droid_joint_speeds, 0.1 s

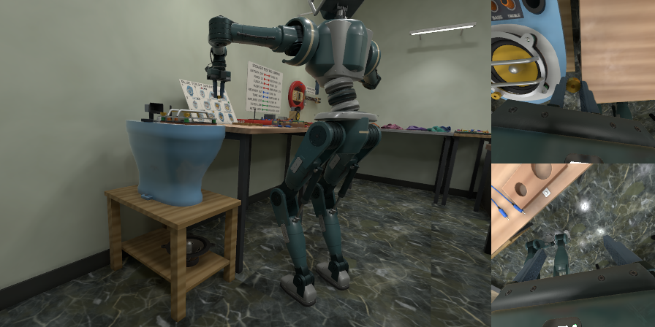R joints 57 66 -38 126 93 -115 55, 347 -297 1023, -1 0 -100, 0 -100 0, 110. L joints 66 84 -66 112 88 -91 33, 374 413 950, 0 -1 -100, 9 -100 1, 25. Torso joints 391. Base. Camera -795 940 846, 84 -51 -18, -51 -86 5

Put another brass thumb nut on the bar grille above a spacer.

[0.00, 0.00, 0.00, 0.00, 0.00, 0.00, 0.00, 0.00, -0.06, 0.05, 0.05, -0.73, 0.03, 0.05, -0.32, 0.91, 0.000, 0.000, 0.000, 0.00]
